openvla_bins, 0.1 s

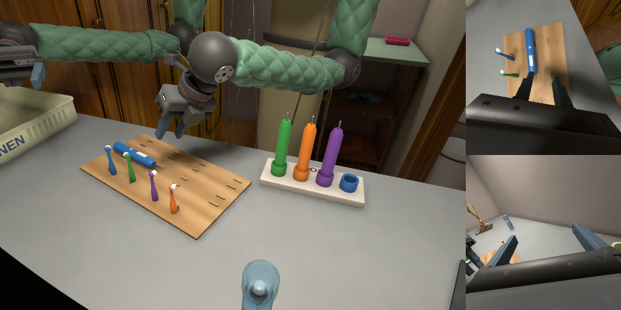R -422 -124 507, 36 65 -67, -93 19 -32, 110. L -141 -50 632, -51 58 63, 74 -7 67, 37. Camera 419, 3 -82 -58

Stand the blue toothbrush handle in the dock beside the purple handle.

128 128 128 128 128 128 255 121 130 129 140 119 129 87
